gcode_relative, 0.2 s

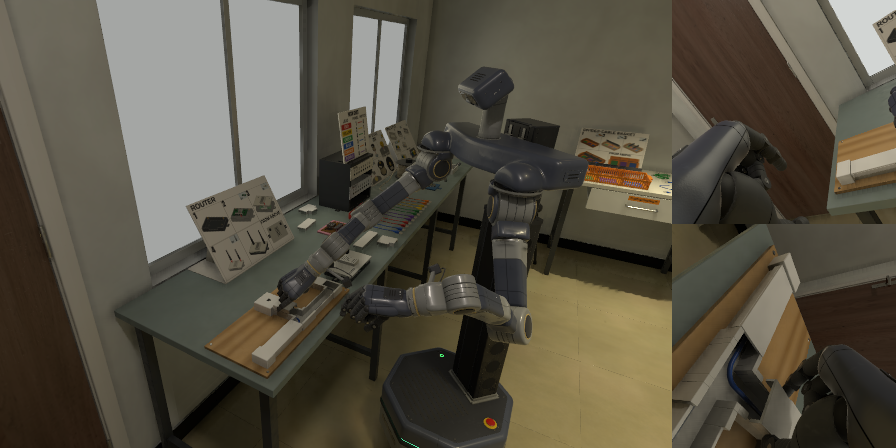R 661 22 809, 36 -41 -84, 75 66 0, 24, tips 15 20 124, 15 74 125, 6 45 62, -10 43 56, -22 42 51. L 548 343 977, 45 -30 -84, -79 32 -53, 32, tips 15 -14 125, 15 -79 125, 6 -43 74, -10 -40 66, -21 -39 60. Base. Camera 796 1005 1530, -25 -87 -41, -96 27 3

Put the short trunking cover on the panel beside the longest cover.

T1 G91 G1 X0.1 Y0.8 Z-4.7 A-0.9 B-1.2 C0.1 S9.2
T2 G91 G1 X0.0 Y0.0 Z0.0 A0.0 B0.0 C0.0 S32.4
